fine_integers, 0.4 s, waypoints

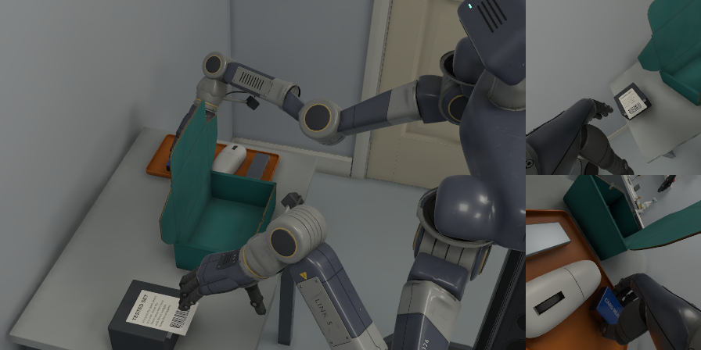R 677 -194 24, 35 5 -93, -14 99 1, 47, tips 16 17 124, 21 78 125, 4 78 125, -13 73 122, -27 75 109. L 419 326 210, 0 0 -100, -100 0 0, 96, tips 15 12 123, 21 -106 124, 4 -106 125, -13 -107 122, -28 -104 102. Base. Camera 184 1006 1121, 19 -72 -66, -96 -26 1
67703,-19425,2383,-1889,27707,422,4671,1595,1653,12427,2108,7843,12526,385,7805,12537,-1258,7347,12174,-2724,7458,10875,41879,32600,21042,22191,-22195,-3,9600,1507,1205,12307,2108,-10568,12423,400,-10621,12530,-1252,-10688,12155,-2812,-10438,10221,0,0,0

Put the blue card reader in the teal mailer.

67707,-19398,6317,-1895,27706,410,3210,1673,3809,12035,2015,6429,12339,393,6910,12337,-1253,7015,12093,-2722,7305,10875,41879,32603,21044,22201,-22204,-12,9600,1507,1205,12307,2107,-10567,12423,400,-10621,12530,-1252,-10688,12155,-2812,-10438,10221,-2,-3,1
